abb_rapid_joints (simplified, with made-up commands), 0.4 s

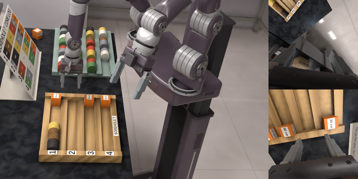R joints 4 36 26 112 6 5 101, 373 -207 952, 1 1 -100, 94 -34 1, 61. L joints 19 -15 14 116 0 42 0, 379 298 1294, 37 13 -92, -32 95 0, 94. Torso joints 847. Base. Camera 922 1259 2080, -42 -70 -58, -89 43 13
T_ROB_R: MoveAbsJ [3.7,35.9,26.3,112.3,5.6,4.9,100.7], v10, fine, tool0;
T_ROB_R: g_MoveTo 61.5;
T_ROB_L: MoveAbsJ [19.0,-15.3,13.8,116.5,0.2,41.9,-0.3], v10, fine, tool0;
T_ROB_L: g_MoveTo 94.0;
Set_torso [846.7];
Set_base [0.0,0.0,0.0];

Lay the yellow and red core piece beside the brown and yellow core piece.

T_ROB_R: MoveAbsJ [26.8,36.8,23.9,123.2,-0.9,-4.1,83.9], v400, fine, tool0;
T_ROB_L: MoveAbsJ [19.0,-17.4,17.6,114.5,0.1,42.0,-0.2], v40, fine, tool0;
Set_torso [848.7];
Set_base [0.1,0.2,0.0];
